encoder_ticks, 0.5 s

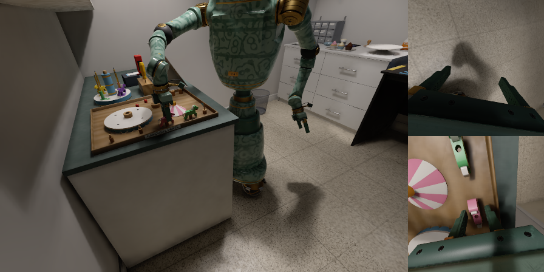R joints 86 11 -104 52 -113 85 -134, 588 -110 850, 0 -1 -100, 47 88 -1, 40. L joints -47 15 -13 67 -53 -38 31, -123 392 543, 8 46 -89, 84 45 31, 110. Torso joints 338. Base. Camera 1104 468 1233, -67 -49 -55, -56 83 -6
3027,2168,865,2638,759,3011,525,40,1513,2216,1904,2808,1445,1613,2396,110,338,0,0,2048

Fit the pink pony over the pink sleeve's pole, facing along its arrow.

3028,2170,865,2642,758,3012,526,31,1514,2216,1904,2808,1445,1613,2396,110,338,0,0,2048
